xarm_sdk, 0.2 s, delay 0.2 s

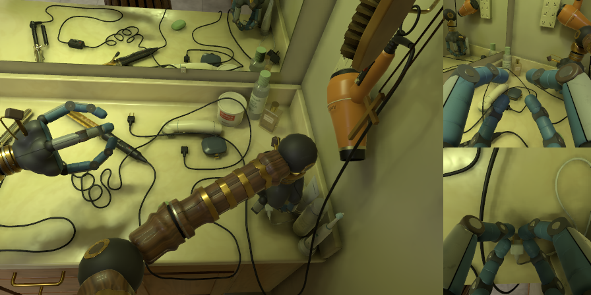R 689 -313 43, 8 1 -100, -45 -89 -5, 21, tips 0 -18 175, 15 0 173, 5 22 176, -22 -5 176. L 626 109 262, 72 -70 -3, -42 -46 78, 44, tips 0 32 179, 32 0 178, 0 -32 178, -32 0 178. Base. Camera 266 -212 852, 56 8 -82, 28 -96 10
right.set_servo_cartesian([689.5, -312.8, 43.5, -177.4, -4.1, -27.0])
right.set_gripper_position(91)
right.move_thumb(0.0, -18.3, 174.6)
right.move_index(15.5, 0.0, 173.0)
right.move_middle(4.6, 22.2, 176.2)
right.move_ring(-22.1, -4.7, 176.0)
left.set_servo_cartesian([625.6, 109.1, 262.0, 92.0, -38.9, 44.6])
left.set_gripper_position(192)
left.move_thumb(0.0, 32.0, 179.1)
left.move_index(31.9, 0.0, 178.4)
left.move_middle(0.0, -31.8, 178.5)
left.move_ring(-31.8, 0.0, 178.4)
base.move(0.0, 0.0, 0.0)

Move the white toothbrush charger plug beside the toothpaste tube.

right.set_servo_cartesian([691.4, -319.8, 80.2, -184.9, -9.4, -25.8])
right.set_gripper_position(28)
right.move_thumb(0.0, -18.2, 174.6)
right.move_index(15.5, 0.0, 172.8)
right.move_middle(-0.1, 15.6, 173.0)
right.move_ring(-15.4, 0.2, 173.0)
left.set_servo_cartesian([625.5, 109.6, 262.1, 92.0, -38.9, 44.6])
left.set_gripper_position(193)
left.move_thumb(0.0, 31.8, 178.5)
left.move_index(32.2, 0.0, 178.5)
left.move_middle(0.0, -32.2, 178.6)
left.move_ring(-32.2, 0.0, 178.5)
base.move(0.1, 0.1, 0.0)
